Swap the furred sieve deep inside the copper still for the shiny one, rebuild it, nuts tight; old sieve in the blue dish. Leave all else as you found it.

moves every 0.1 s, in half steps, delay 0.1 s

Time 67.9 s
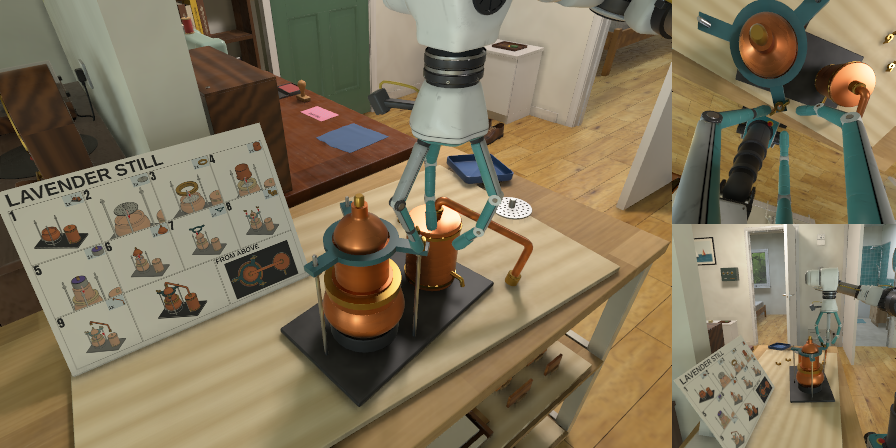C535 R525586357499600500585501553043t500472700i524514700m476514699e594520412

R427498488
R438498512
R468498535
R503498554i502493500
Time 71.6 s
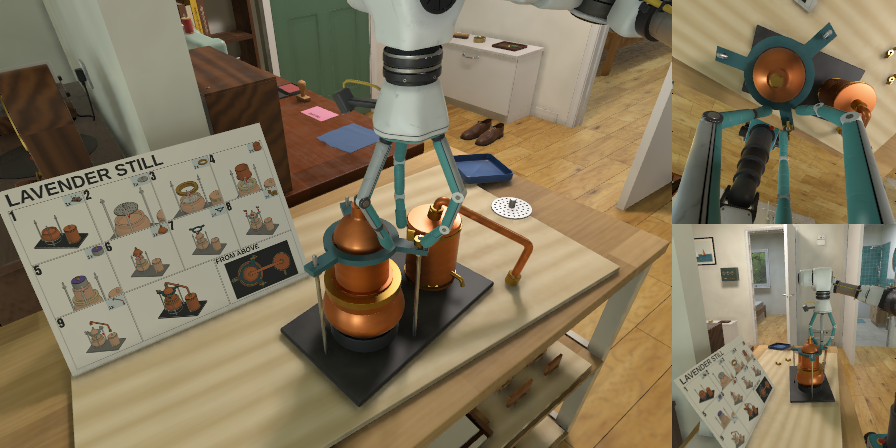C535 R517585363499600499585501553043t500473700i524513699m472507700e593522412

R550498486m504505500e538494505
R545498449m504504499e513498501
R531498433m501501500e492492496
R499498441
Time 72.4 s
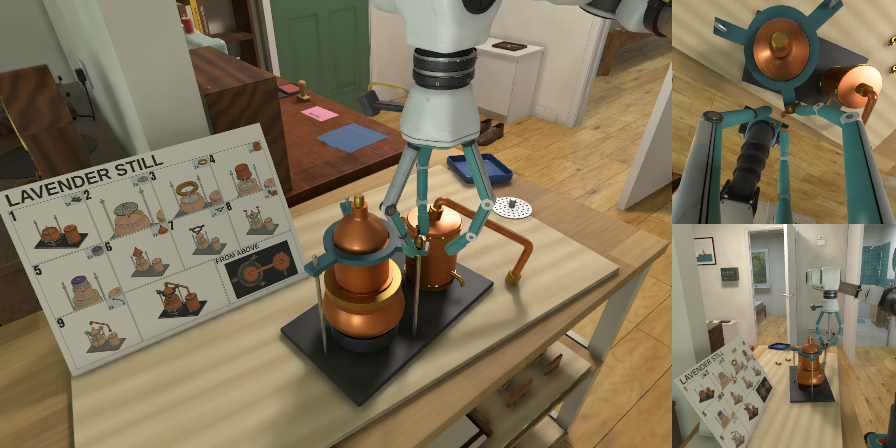C535 R520585356500600500585500553043t500473700i521519699m477514700e588520410

R485498546i502494500
R520498561i501496500
R540498558i500499500
R548498525
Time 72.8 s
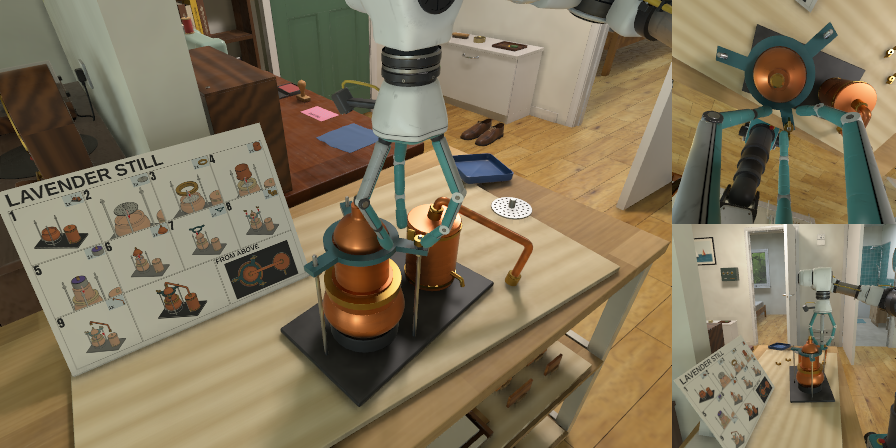C535 R517585363500600499585501553043t500473700i524513700m473508700e593522412

R551498488m504505500e538496505
R544498452m504503499
R533496434m501501500
R499498441
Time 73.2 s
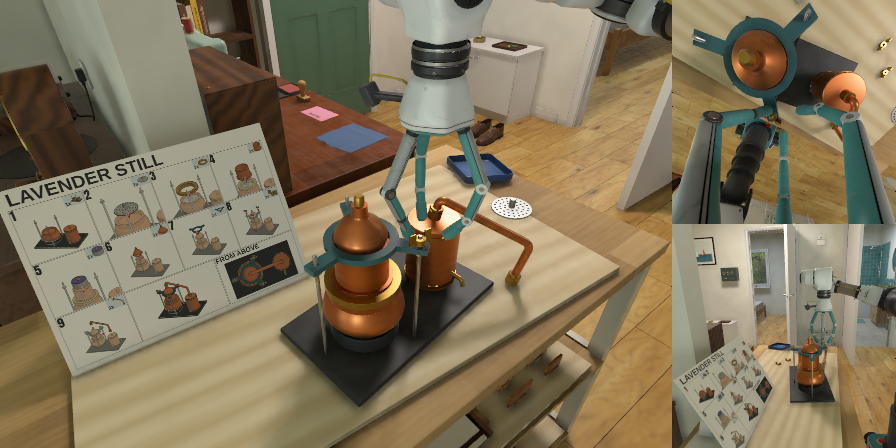C535 R525585361499600500585501552043t500471700i524513700m477514699e597520412

R465498457m499499500
R434498482m500499500
R427500499
R453498524
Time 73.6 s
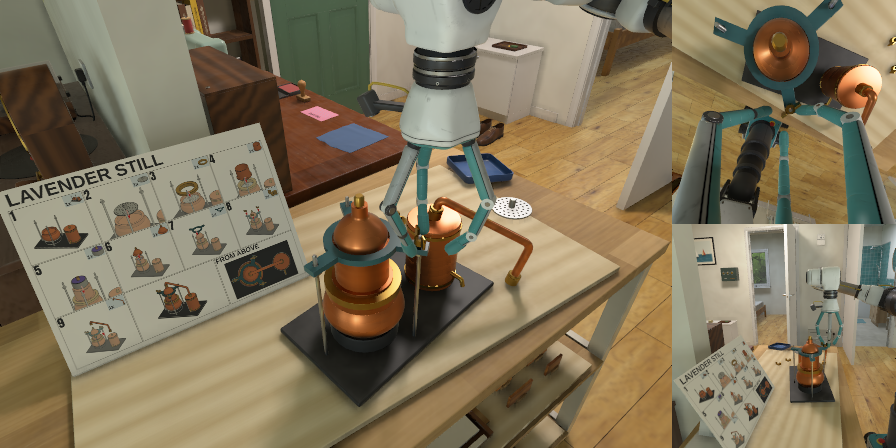C535 R520585356500600500585500553043t500473700i521519699m476514700e588520410

R485498546i502494500
R520498561i500496500
R540496558i500499500e573508518
R549498524
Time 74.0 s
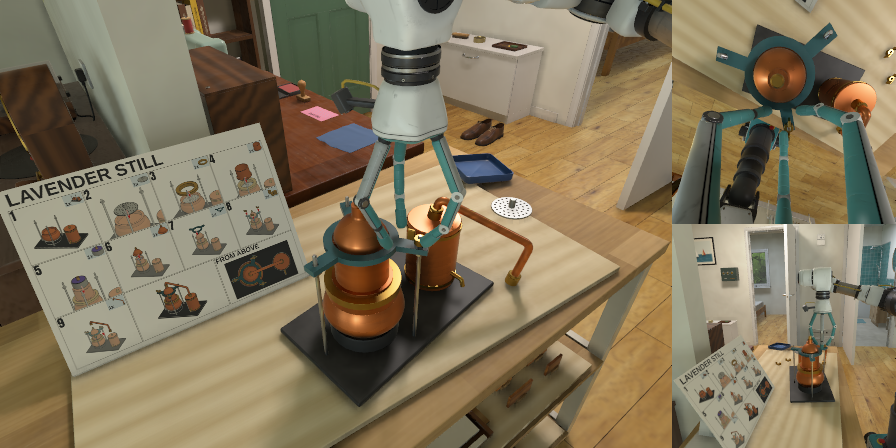C535 R517585363500600499585501553043t500473700i524513700m472508700e593521412

R551498488i500501500m504505500
R546498451m505505499
R531496433m501502500
R499498441m500501500
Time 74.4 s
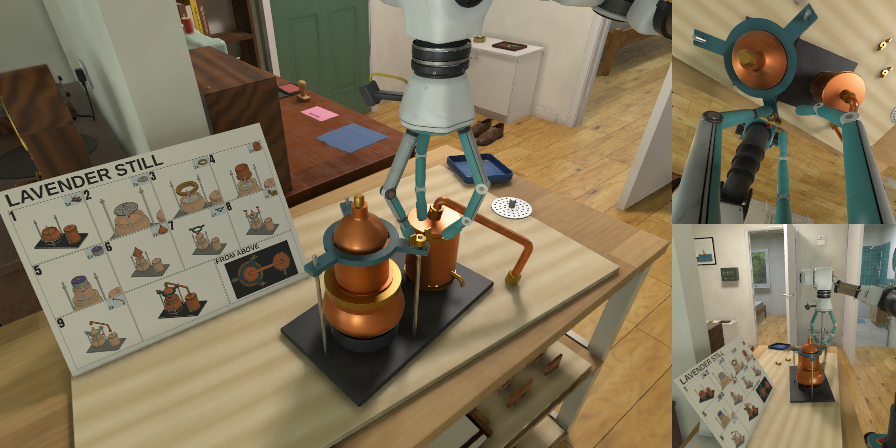C535 R525585362499600500585501552043t500471700i524514700m477514699e597520412

R465498457
R435498481
R427500499
R453498524
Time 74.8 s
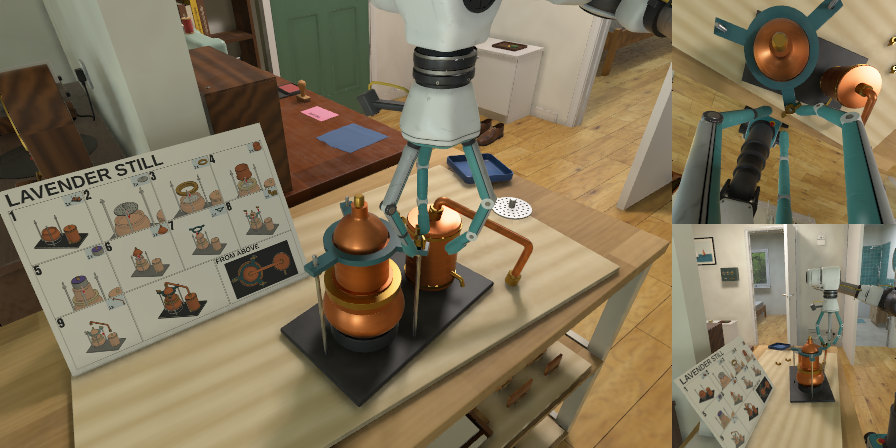C535 R518585356500600500585500553044t500473700i521521700m476514699e588519410

R485498546i502494500
R520498561i500495500e559510516
R538498556i500499500
R533506515
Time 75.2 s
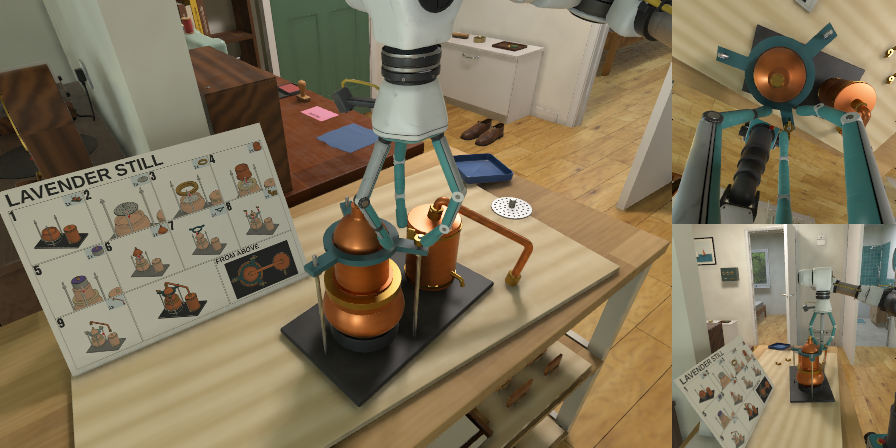C535 R518585364500600499585501553043t500473700i524513700m471507699e593521411

R520512473502492499500m504505500
R506512457502452499500m506504500
R500506466502416499500m502501500
R501500485500420500500
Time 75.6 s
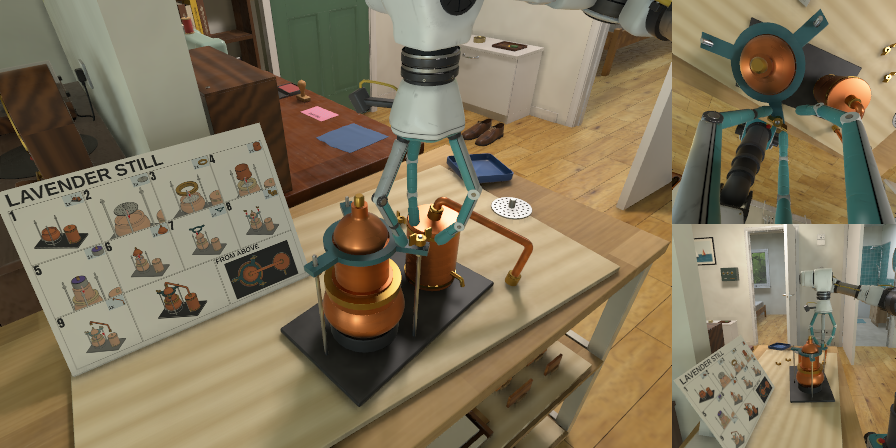C535 R520587361500600500572500569042t500473700i524513700m477515700e592522412

R500500496500450500500m499499500
R501498497
hold
hold
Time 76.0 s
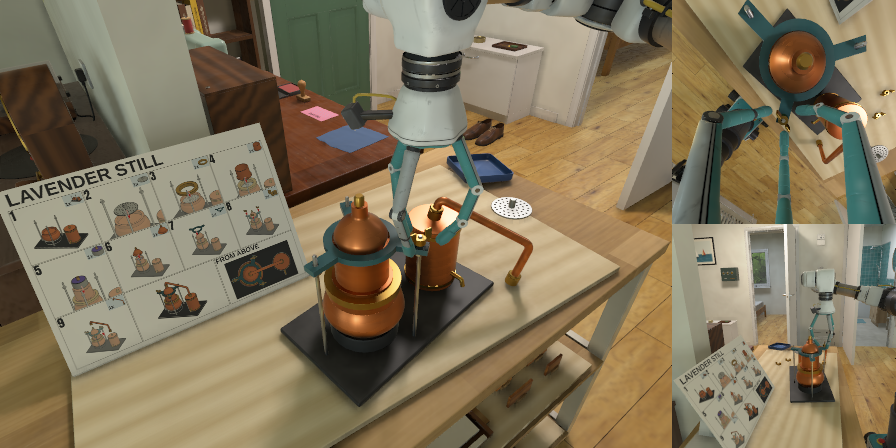C535 R521587360500600500556500583042t500473700i524513700m477514700e592524412

hold
Rt500506500i495497500m505497500
Rt500511500i490494500m510494500
Rt500512500i489494500m511494500
Rt500501499i498499499m502499499
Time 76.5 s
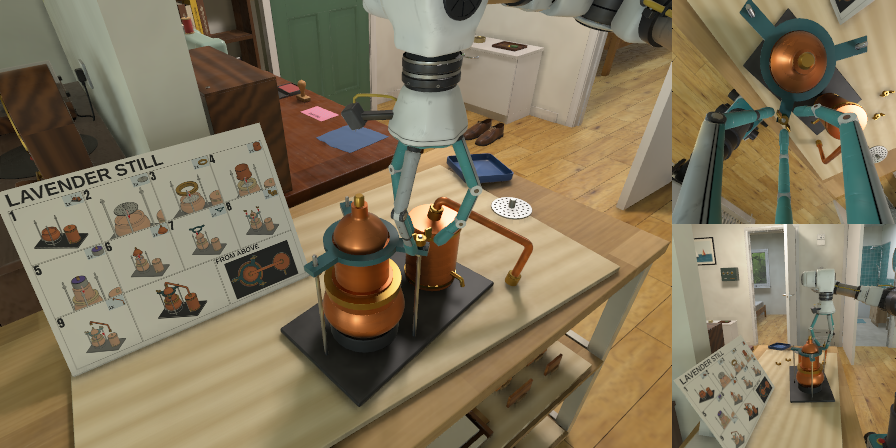C535 R521587360500600500556500583025t500481700i517509700m484509700e592524412

Rt500506498i492496497m507496497
Rt500511497i487493496m513493496
R499498498500482500500t500508499i492495498m508495498
R499498498500446500500t500506499i494496498m507497498e505504502
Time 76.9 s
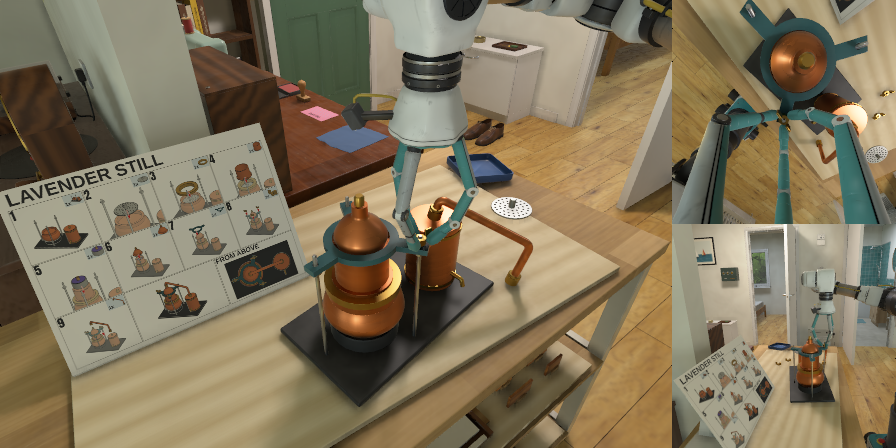C535 R521587360500600500554500584012t500487699i511506699m489505698e592524412

R497498499500414500500t500506498i492495497m508496497
R499498498500394500500t500508497i490494496m511496496
R499498498500388500500i490493496m513497496
R499498498500388500500t500507498i491494497
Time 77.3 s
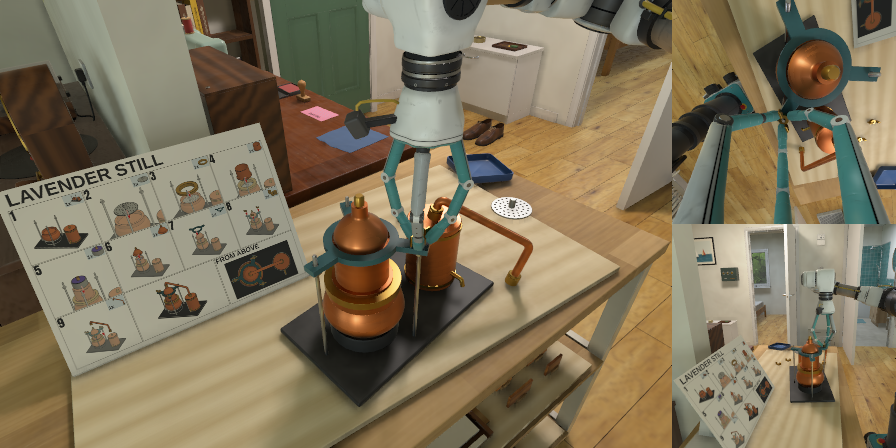C535 R521587360500600500504500600011t500488698i510507698m489505698e592526412

R499498496500406500500t500508498i489492496m513496496
R499498496502442499500t500510497i487491495m514495495
R499498496t500511496i485490493m515494494
Rt500510496i487491494m513495495
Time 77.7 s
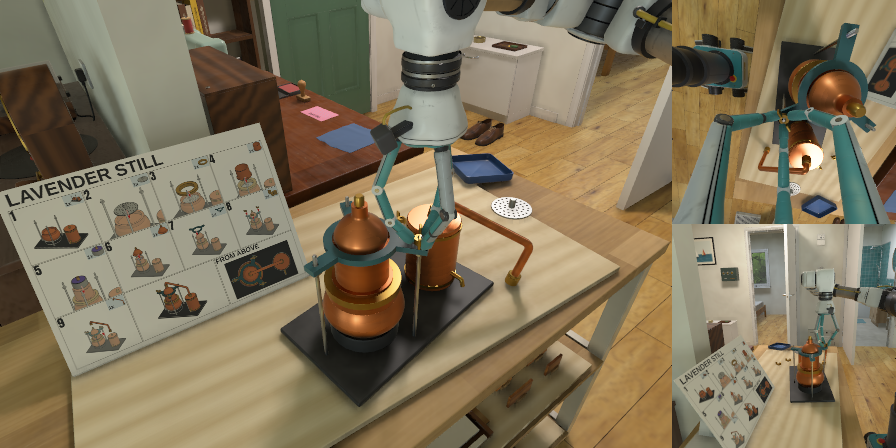C535 R521587360500600500464500593011t500488698i510507699m490505698e590528412

R499498496500498500500t500511496i485490493m515494494
Rt500509497i488491495m512496495
Rt500507498i491493496m510497497
R499496498i491492496m511497496
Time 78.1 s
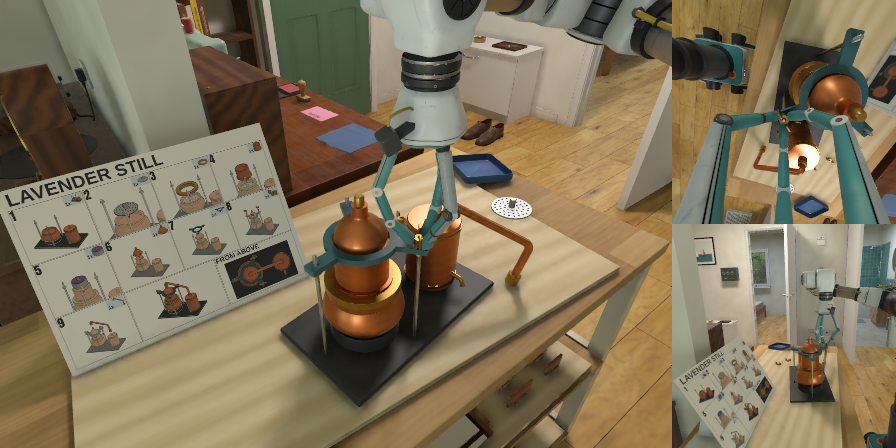C535 R521587360500600500462500593011t500488698i510507698m490505698e590528412

R499480498i490492496
R503464501500504500500e510482498
R513460519500516500500i490493496m510497497e533478503
R529468545500532500500t500504499i494495498m505499499
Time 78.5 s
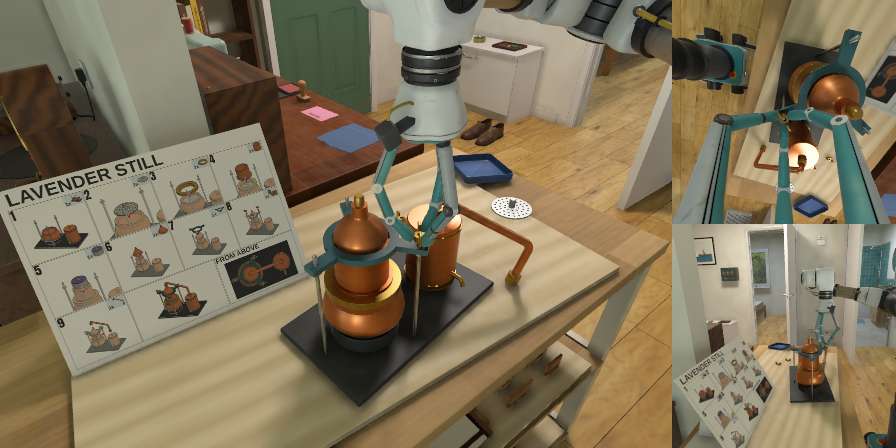C535 R521583361500600500464500593011t500488698i511506699m491506698e592526412

R547484576500550500500i494496498m504499499
R563492601500564500500i493495497
R570496615500574500500t500504499
R573498618502578499500
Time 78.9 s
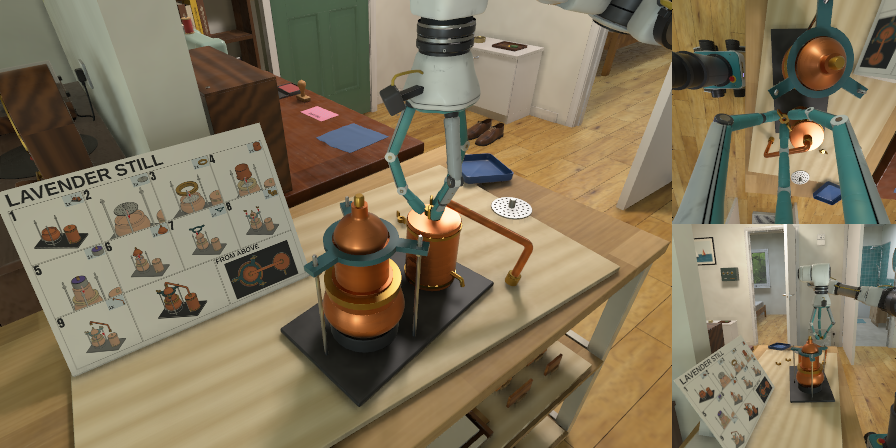C535 R528581374500600499491501600012t500487699i511507699m491506698e608527415

R573498618502578499500m504499499e621514498
R571500617502578499500t500503499i493496497e612514493
R571504617502580499500e608512488
R571514617502584499500
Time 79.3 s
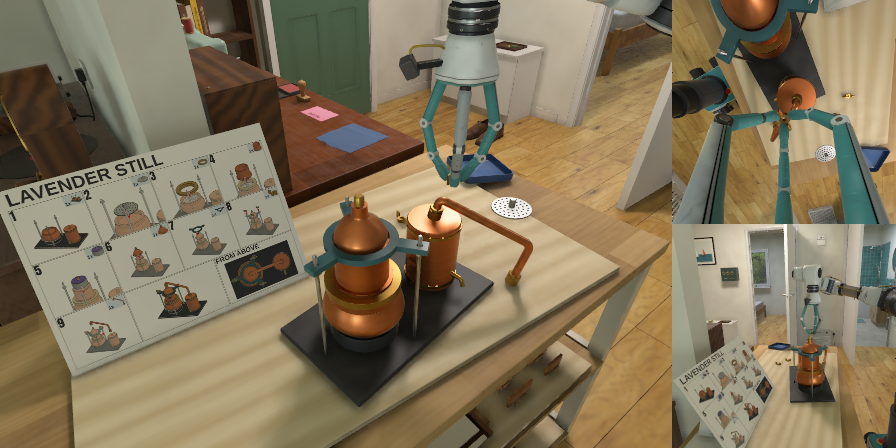C535 R542581396499600500541501591012t500487699i511507699m490506699e627529414

R569532613501588497500
R567550605502592499500
R561572595502598499500
R552590583502602499500
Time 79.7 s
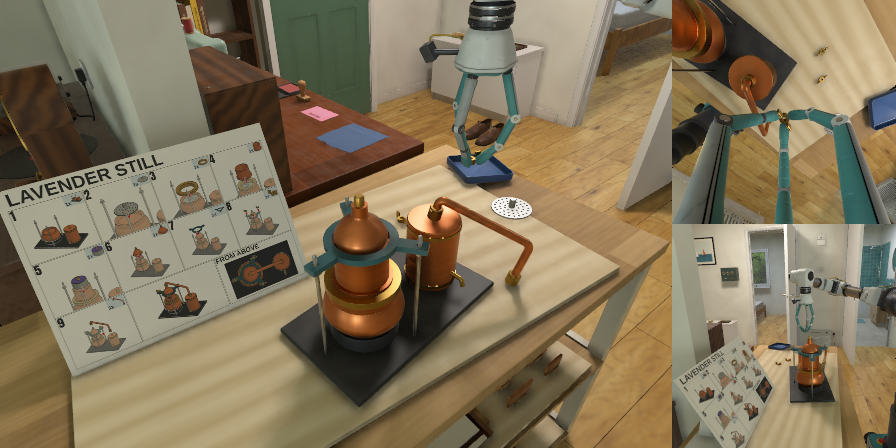C535 R552587413500600500577500564012t500487699i511507699m490506699e641534411

R543606570502606499500
R533620556502608499500t500504499i493495497m505498498
R526628542502606499500t500505499i492494497m506497498e531538491
R519632529502600499500t500506498i491494496m507497497e523534494
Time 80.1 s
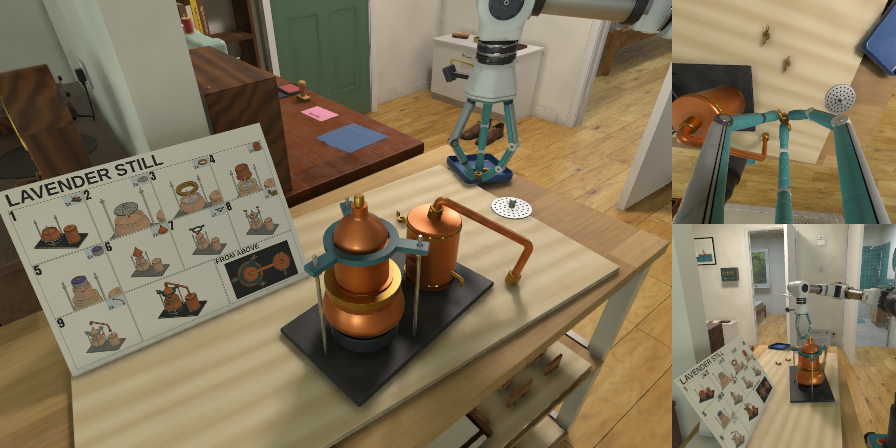C535 R560605425500600500600500508012t500487699i511507699m490506698e647541409

R513630517502592499500e509532497
R507622508503580501500e504532499
R503598503503560501500
R502572499501538502500
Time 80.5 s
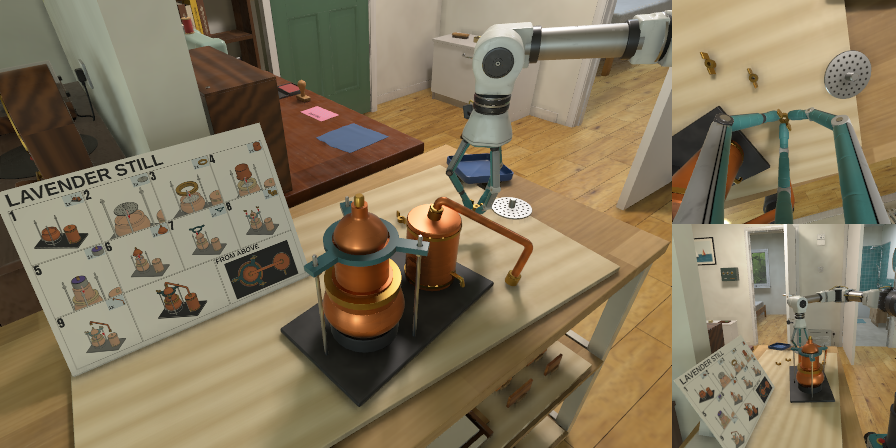C535 R562629429501600500589500454012t500488699i511507698m491505698e648545409

R499546498501520502500t500504498i492495497m505498498
R501530497t500503499i494496498m503499499
R500518496
hold
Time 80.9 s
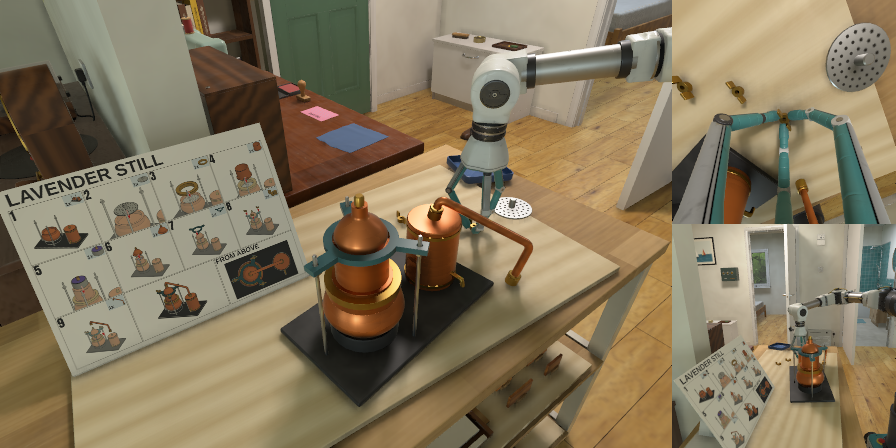C535 R562636429500600500584500446012t500487698i511507699m490505698e648548409

Ri494495498
hold
hold
R499498498t500502500i497498499m502500500
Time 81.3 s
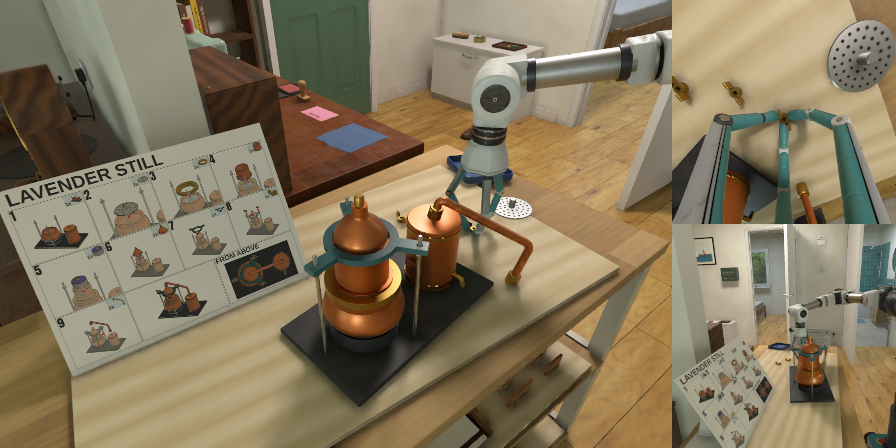C535 R562636429500600500584500446012t500487698i511507699m490505698e648548409

R499498498500498500500t500501500i499500500m500500501
R499496498t500499500i501501500m499500500
R499490498500500500500t500498500i502501500m499501500
R499468498t500497500i502501500m498501500
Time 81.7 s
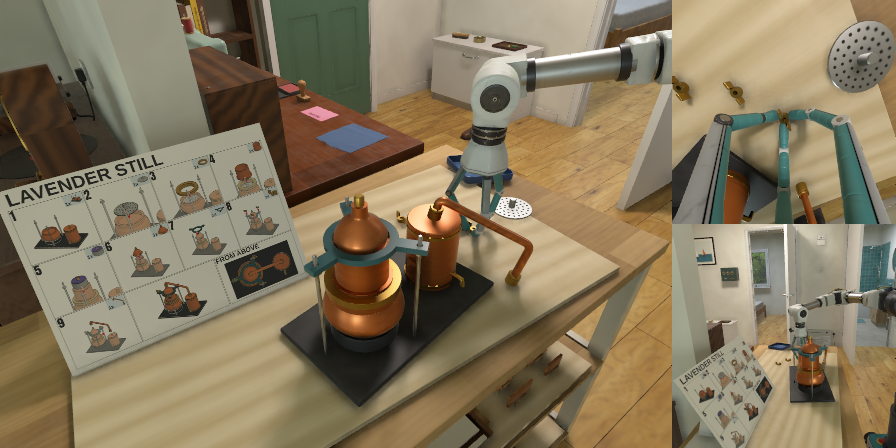C535 R562636429500600500585500447015t500486699i513508699m489506699e648548409

R499440498500500500500t500497500i502501500m497502500
R498402494500498500500t500491500i507504500m491505500
R495376493500494500500t500489500i510505500m489507500
R491358488500492500500
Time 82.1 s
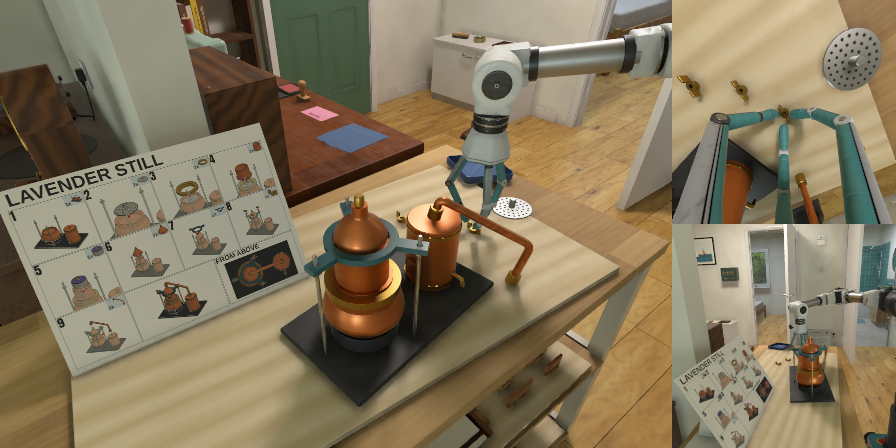C535 R562626429500600500585500447029t500478699i518511699m483510699e649545409

R488354485499492498500t500496501m495503501e492458503
R481354477499492498500e479452506
R474358471499492498500i501501500
R464360460500490500500
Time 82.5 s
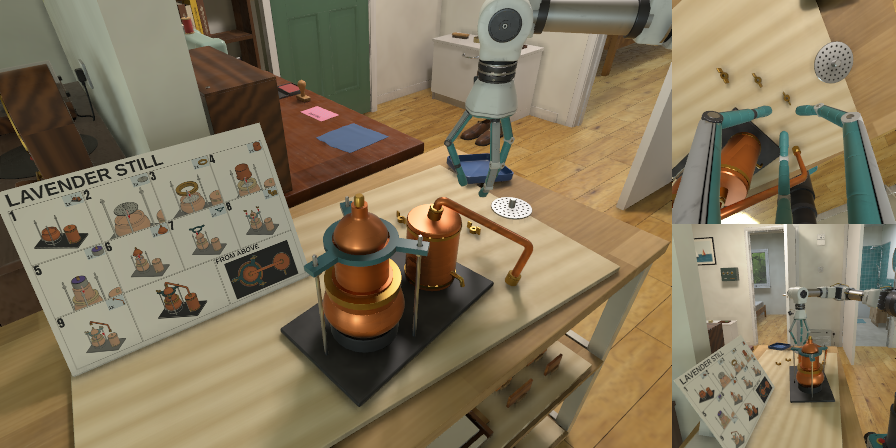C535 R560603426500600500587500451043t500472700i524514699m476514700e646537410

R457368452500490500500
R444380440500490500500
R431392429499490498500
R420412416499490498500
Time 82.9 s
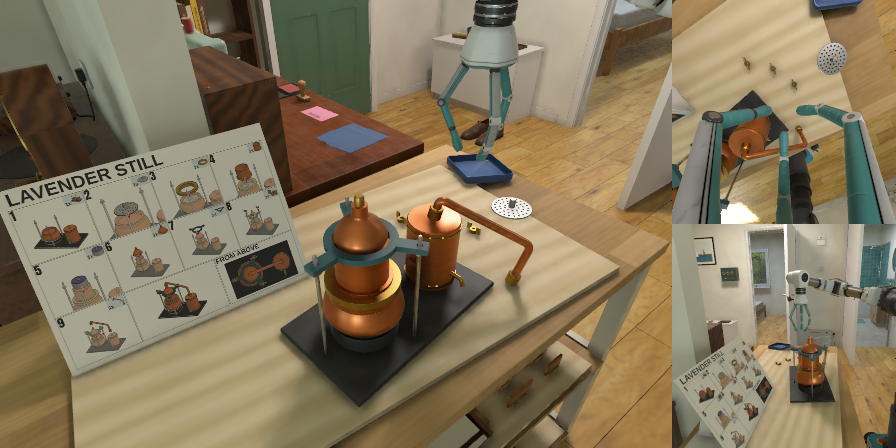C535 R552581419499600500590501456044t500472700i524514699m475514700e636530412

R412428407499492498500e408454511
R405452399500492500500e403462508
R402468396500492500500e399466503
R400484392500492500500e393474499
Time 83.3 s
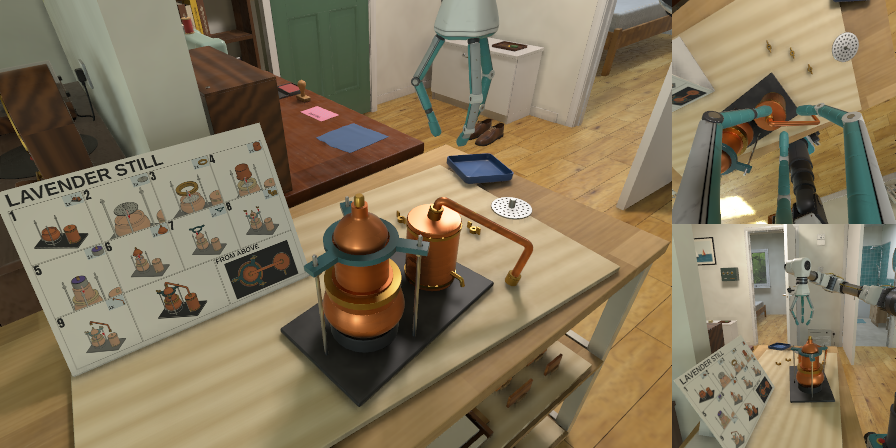C535 R535570402500600500592500461044t500472700i524514699m475514700e619522413

R399492392500492500500e392476495
R399496392500494500500e390478490
R399498392500494500500
R400498392498494501500
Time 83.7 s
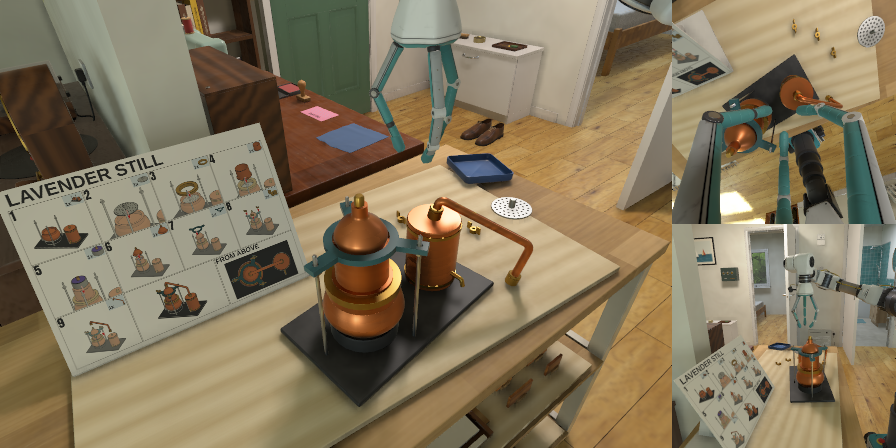C535 R520569386501600500593500464044t500472700i524514699m475514700e599518411

R402498396499492503500
R417498409
R436498430501496502500
R463500456
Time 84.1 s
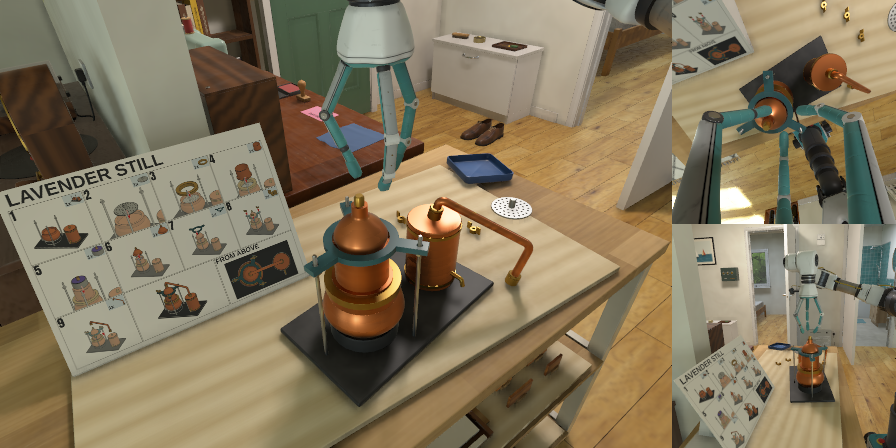C535 R503569369500600500595500468044t500472700i524514699m475514700e581515406

R482498479
hold
hold
hold
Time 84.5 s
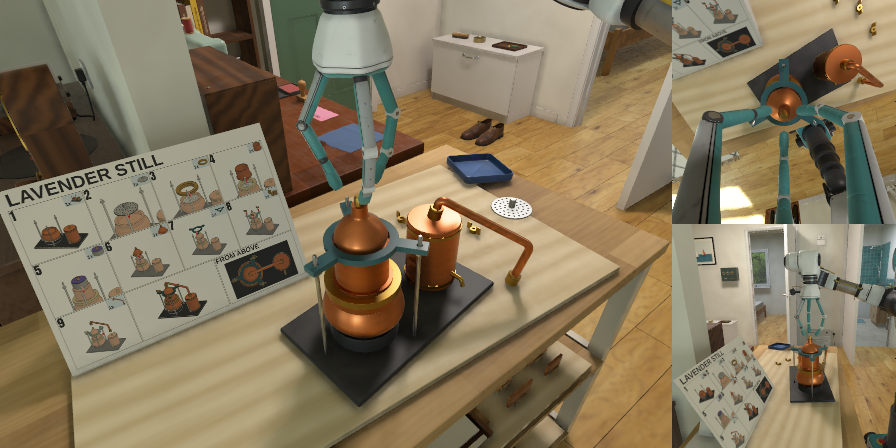C535 R501569367500600500595500468044t500472700i524514699m475514700e579515405

R500498496500498500500
hold
hold
hold
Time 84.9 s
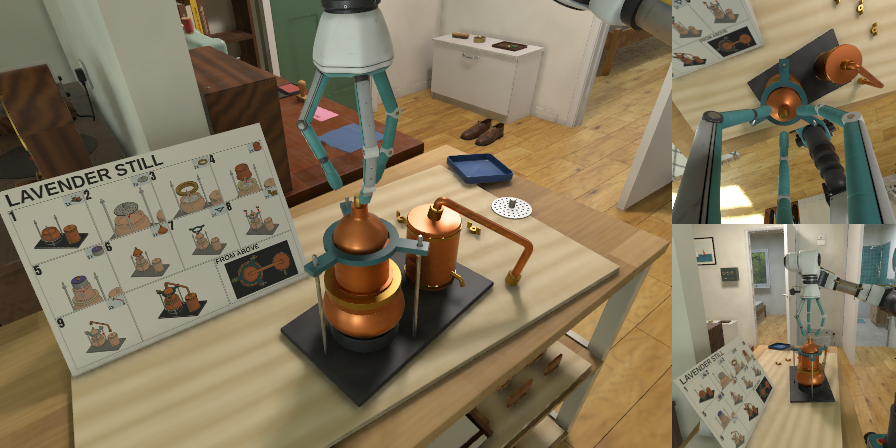C535 R501569367500600500595500469044t500472700i524514699m475514700e579515405

R500512496
R500524496
R500534496
R501534497
R501534497
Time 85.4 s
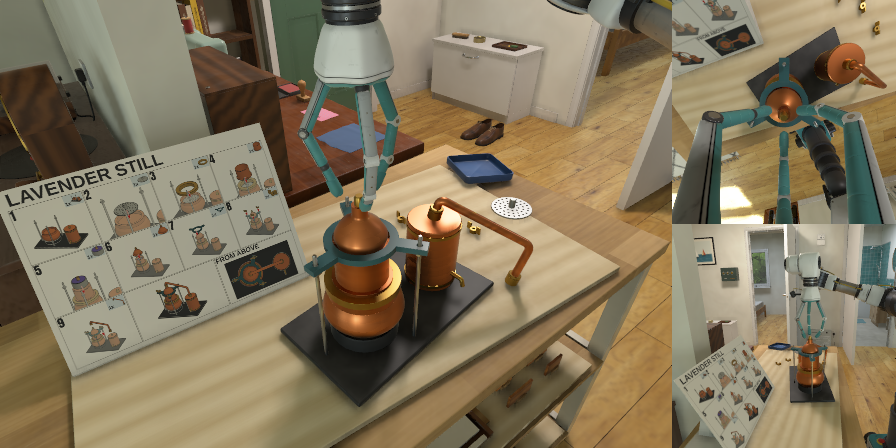C535 R501573366500600500595500469044t500472700i524514699m475514700e579517406

R500532496
R499522496
hold
R499502498
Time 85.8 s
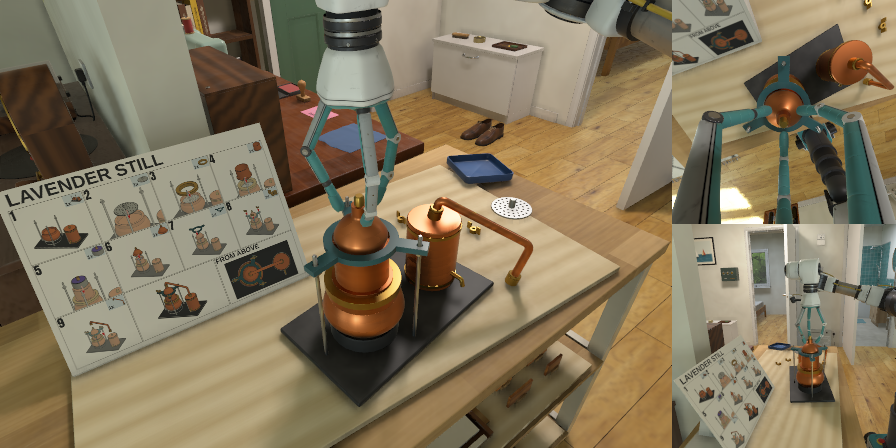C535 R501578366500600500595500469044t500472700i524514699m475514700e579520407

hold
hold
hold
Rt500504500i499499501m503498500
Rt500509500i494496501m508495500
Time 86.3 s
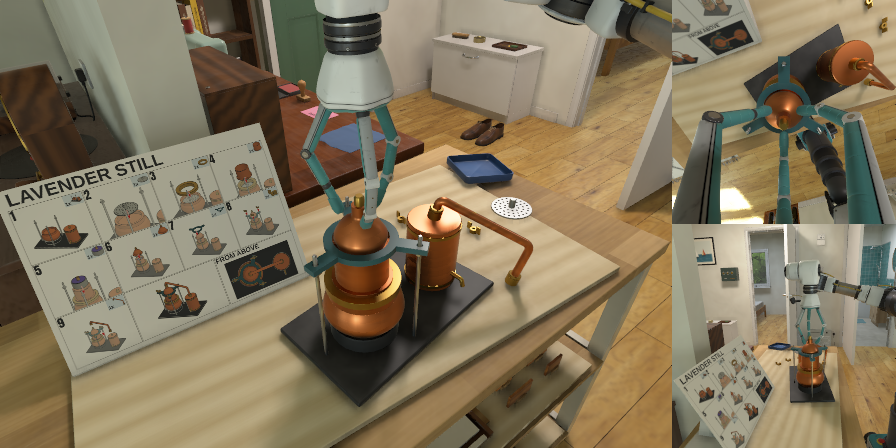C535 R501578367500600500595500469042t500473700i524514699m476514700e579520407

Rt500513500i490494500m511494500
Rt500513500i489494500m511494500
Rt500506500i490494500m505497500
Rt500503499i499499500m502498499
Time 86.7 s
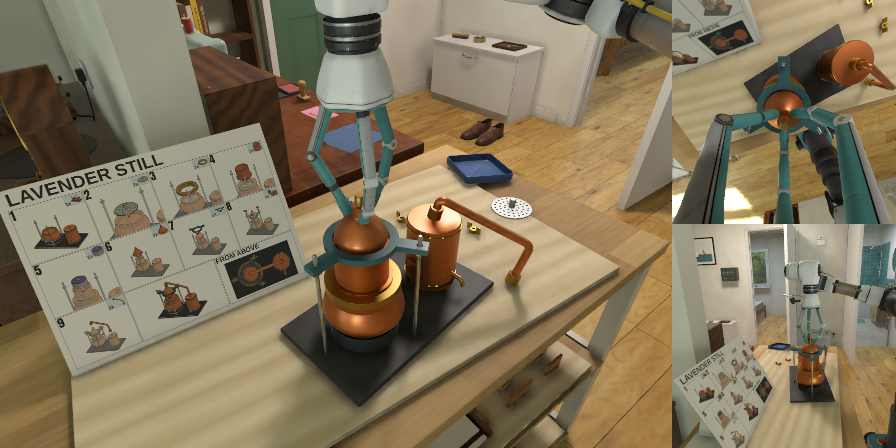C535 R501578367500600500595500469020t500485700i514508700m486509700e579520407

R500498496t500510496i490494495m512492495
Rt500517494i483490492m520488492
Rt500517494i481489492m520488492
hold
R500494496
R501482497i482490492
R501466497
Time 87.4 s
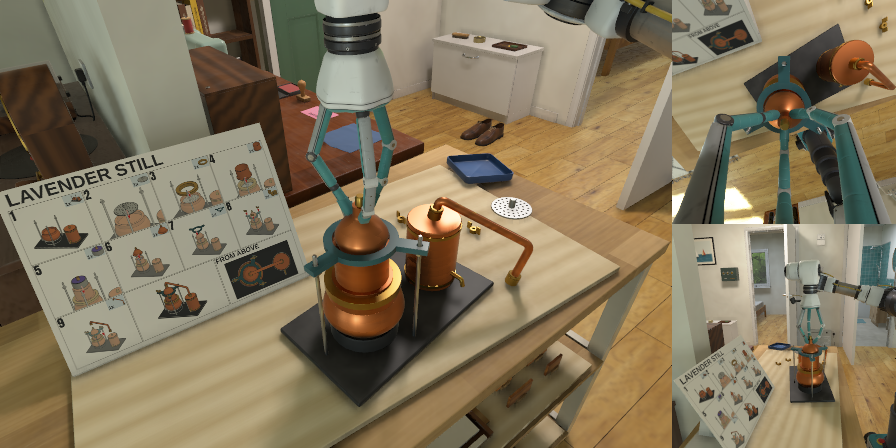C535 R501578366500600500595500469018t500486700i514508699m486509700e579520407

R501452497i480489492m521486491
R496446495t500518493i478488490m523485489
R480442482t500521492i476486489m526483488e483468483
R459444464i475486488m527483487e459464470
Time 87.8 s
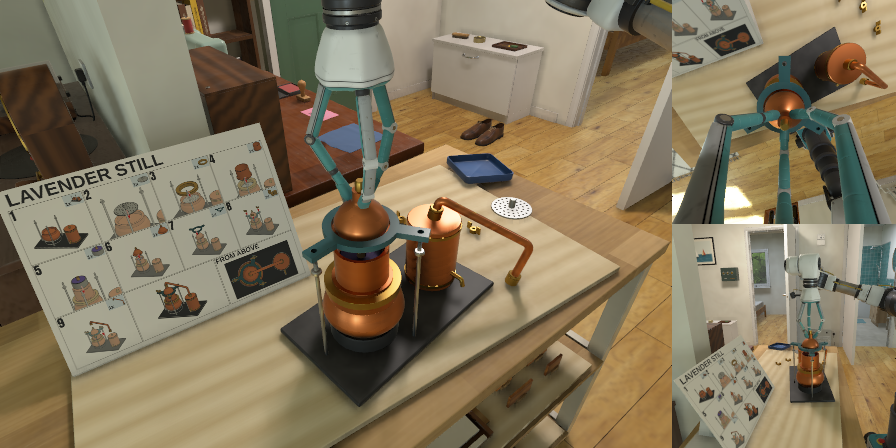C535 R501570366500600500595500469018t500487699i513508699m486509700e578516405

R432452442
R412466424
R398480414
R393488412
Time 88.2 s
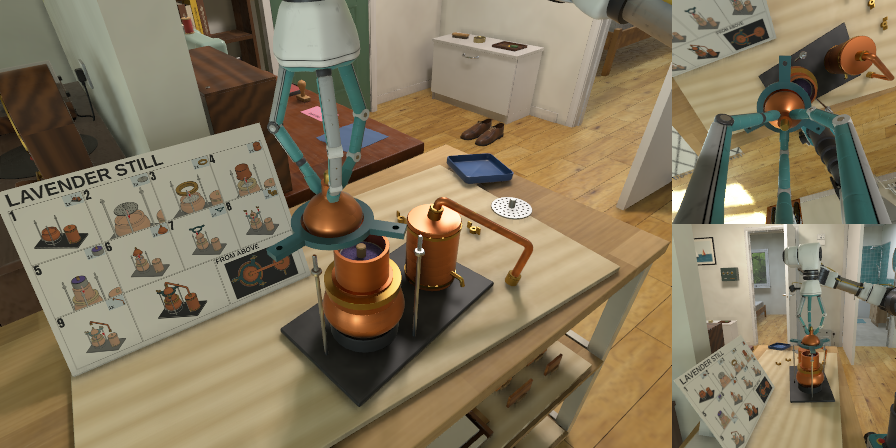C535 R486564354501600500595499469017t500487699i513508699m486509700e564510396

R393500412
R395514413
R403540416
R413564426
